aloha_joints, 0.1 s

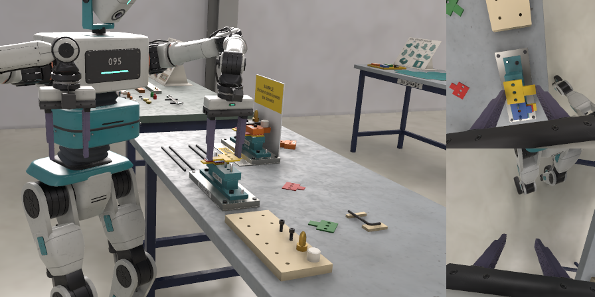R joints 102 71 -85 130 -77 100 -93, 330 -280 153, 0 0 -100, 45 90 0, 70. L joints 106 14 -107 69 -69 88 25, 525 87 125, -8 4 -100, -44 -90 0, 74. Torso joints 366. Base. Camera 1435 -971 546, -63 73 -28, 75 66 5
[1.850, 0.253, -1.869, 1.212, -1.198, 1.540, 0.439, 0.57, 1.775, 1.236, -1.485, 2.270, -1.339, 1.739, -1.623, 0.55, 0.366, 0.000, 0.000, 0.000]

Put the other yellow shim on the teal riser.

[1.847, 0.254, -1.871, 1.212, -1.201, 1.537, 0.438, 0.50, 1.775, 1.236, -1.485, 2.270, -1.339, 1.739, -1.623, 0.55, 0.366, 0.000, 0.000, 0.000]
